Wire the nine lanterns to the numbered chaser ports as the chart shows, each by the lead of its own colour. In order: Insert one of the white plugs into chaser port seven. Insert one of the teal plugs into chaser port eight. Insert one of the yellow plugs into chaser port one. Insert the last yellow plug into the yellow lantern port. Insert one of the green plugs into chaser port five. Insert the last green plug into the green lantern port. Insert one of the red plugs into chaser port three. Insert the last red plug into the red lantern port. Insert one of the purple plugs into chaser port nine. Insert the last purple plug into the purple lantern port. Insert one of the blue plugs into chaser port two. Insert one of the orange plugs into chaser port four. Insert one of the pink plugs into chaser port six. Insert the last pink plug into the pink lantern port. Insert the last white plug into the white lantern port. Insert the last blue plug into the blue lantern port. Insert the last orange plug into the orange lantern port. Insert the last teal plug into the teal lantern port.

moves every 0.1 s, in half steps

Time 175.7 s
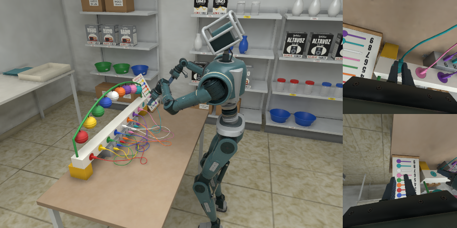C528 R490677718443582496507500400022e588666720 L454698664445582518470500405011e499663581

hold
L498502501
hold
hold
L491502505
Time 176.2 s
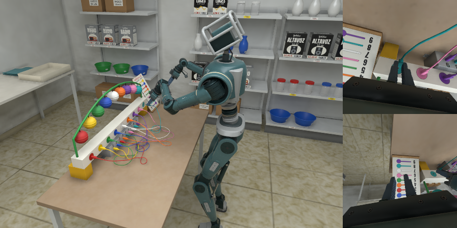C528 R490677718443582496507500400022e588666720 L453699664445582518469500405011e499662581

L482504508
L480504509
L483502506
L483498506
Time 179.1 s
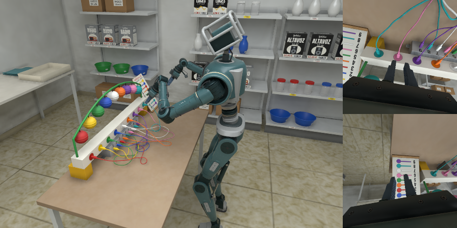C528 R490677718443582496507500400022e588666720 L454683636447582523461500408022e491664554

L473490376499514498500
L475492376497514499500
L475492378498514501500
L473492376500514500500
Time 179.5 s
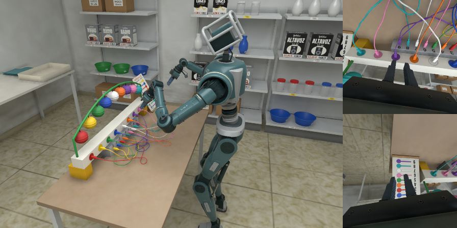C528 R490677718443582496507500400022e588666720 L448681610450582528451500413022e493664527

L473492378500514500500
L475490378500514500500e542458381
L475490378500514500500
L476490380500514500500
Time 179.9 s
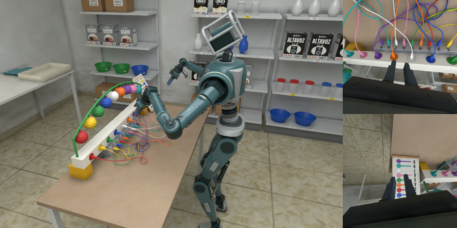C528 R490677718443582496507500400022e588665720 L444679587453582533443500418022e501656502

L478492385500512500500
L478492392500508500500
L481494407500506500500
L485494429
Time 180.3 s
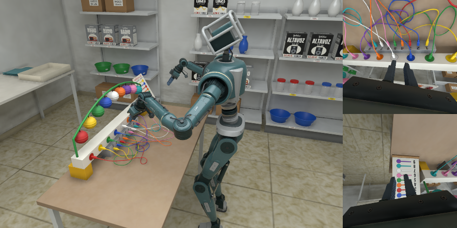C528 R490677717443582496507500400022e588666719 L439677562455582537437500423022e512645486

L489496453498502501500
L494498475
L497502490
hold
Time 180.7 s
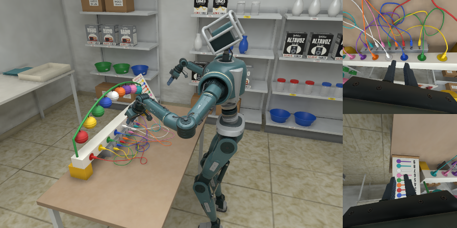C528 R490677718443582496507500400022e588666720 L437676555455582537436500423022e515642483

hold
hold
hold
hold
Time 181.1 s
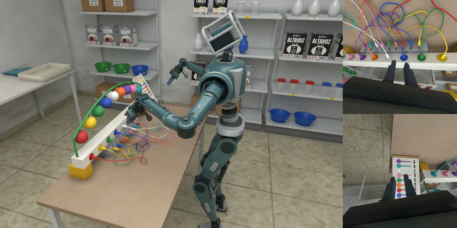C528 R490677718443582496507500400022e588665720 L437677555455582537436500423022e515642483

hold
hold
hold
hold
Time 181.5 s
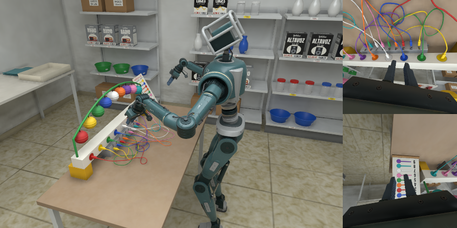C528 R490677718443582496507500400022e588665720 L437677555455582537436500423022e515642483

done
